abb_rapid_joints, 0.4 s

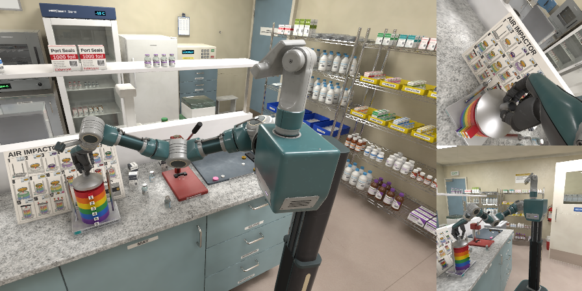R joints 63 20 -28 66 6 -100 51, 715 -266 247, -3 -2 -100, 70 -71 -1, 15, tips 15 32 124, 22 61 125, 4 64 126, -12 57 122, -28 59 109. Torso joints 836. Base. Camera 370 620 789, -17 -88 -45, -99 16 5
MoveAbsJ [62.9,19.9,-28.0,66.5,5.6,-100.1,50.9], vmax, fine, tool0;
g_MoveTo 15.2;
Set_thumb [15.2,32.2,123.9];
Set_index [21.5,61.0,124.7];
Set_middle [3.7,63.9,125.5];
Set_ring [-12.4,57.3,121.6];
Set_little [-27.9,59.3,109.1];
Set_torso [836.0];
Set_base [0.0,0.0,0.0];

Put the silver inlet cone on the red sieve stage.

MoveAbsJ [62.4,19.8,-28.1,66.3,5.4,-99.7,51.2], vmax, fine, tool0;
g_MoveTo 0.3;
Set_thumb [15.8,51.3,117.8];
Set_index [20.5,51.1,121.3];
Set_middle [4.7,51.9,119.5];
